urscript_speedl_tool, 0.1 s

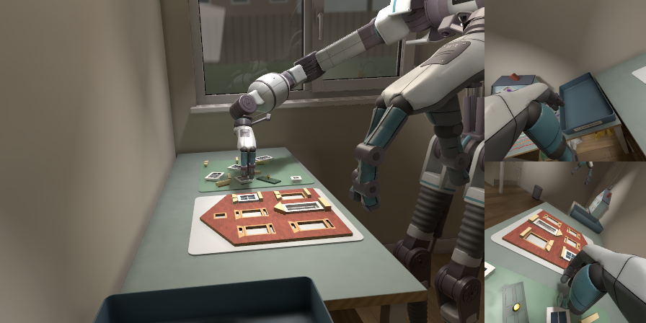R 10 357 1154, -1 100 0, -5 0 -100, 24, tips 22 36 153, 30 80 155, 6 81 154. L 201 136 376, 0 100 0, 95 0 30, 119, tips 21 13 152, 30 -130 154, 6 -130 154. Base. Camera 418, -1 26 96, 100 5 0

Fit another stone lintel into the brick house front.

speedl(in_tool([-0.001, -0.215, 0.003, 0.00, -0.03, 0.17]), a=5) # right
rq_move(205) # right
set_thumb([0.000, 0.000, 0.000]) # right
set_index([0.000, 0.000, 0.000]) # right
set_middle([0.000, 0.000, 0.000]) # right
speedl(in_tool([0.000, 0.000, 0.000, 0.00, 0.00, 0.00]), a=5) # left
rq_move(0) # left
set_thumb([0.000, 0.000, 0.000]) # left
set_index([0.000, 0.000, 0.000]) # left
set_middle([0.000, 0.000, 0.000]) # left
set_base([0.000, 0.000, 0.00])
